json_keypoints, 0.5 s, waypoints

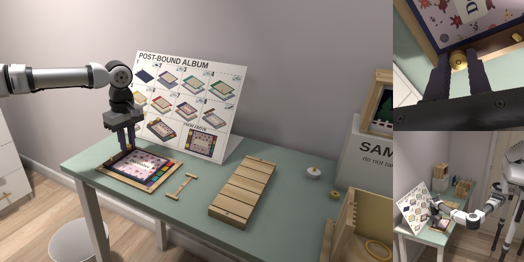R 712 100 37, -1 0 -100, -94 35 1, 21. Base. Camera 131 -333 468, 83 29 -48, 34 -94 1
{"arm": {"points": [712.8, 100.0, 157.3, 731.1, 92.4, 37.1, 692.6, 106.8, 37.4]}, "base": [0.0, 0.0, 0.000]}

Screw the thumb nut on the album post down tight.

{"arm": {"points": [713.1, 100.6, 158.0, 712.8, 89.3, 38.1, 711.4, 109.4, 37.9]}, "base": [0.0, -0.1, 0.000]}
